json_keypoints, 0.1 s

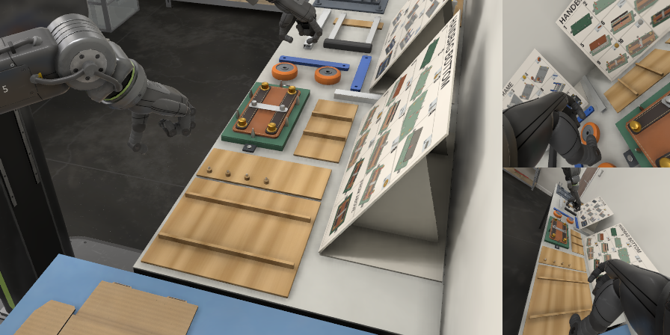R 457 -205 206, 0 1 -100, 57 82 1, 39, tips 13 4 97, 13 74 98, 5 37 63, -8 34 55, -18 33 50. L 513 345 119, 1 6 -100, -100 -8 -2, 18, tips 14 -18 91, 14 -61 92, 6 -36 63, -8 -33 55, -18 -33 50. Base. Camera 794 -787 663, -27 75 -61, 95 32 -2
{"right": {"points": [457.1, -205.9, 325.6, 440.2, -229.0, 205.4, 473.9, -181.0, 205.8], "thumb": [13.0, 4.3, 96.6], "index": [12.7, 74.1, 97.6], "middle": [5.3, 36.8, 62.5], "ring": [-8.4, 33.5, 55.3], "little": [-18.2, 32.9, 49.8]}, "left": {"points": [511.1, 337.7, 238.6, 493.7, 343.3, 118.5, 531.4, 346.4, 119.1], "thumb": [14.0, -18.1, 90.9], "index": [14.1, -60.7, 91.8], "middle": [5.5, -36.3, 62.6], "ring": [-8.3, -33.5, 55.1], "little": [-17.5, -32.8, 50.1]}, "base": [0.0, 0.0, 0.000]}

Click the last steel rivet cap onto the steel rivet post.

{"done": true}
